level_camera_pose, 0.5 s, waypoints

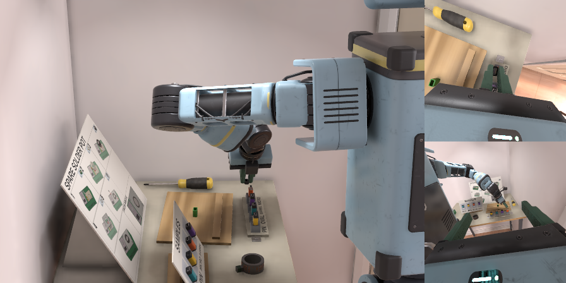R 549 604 1672, -99 10 3, 2 -6 100, 110. L 100 872 1754, -5 88 47, 99 0 11, 11. Base. Camera 955, 0 40 92, 100 -1 0
R637651668401510503502494600110 L525718688495588547599500511011 B500500500

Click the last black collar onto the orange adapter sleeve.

L528719689498588547600500503000
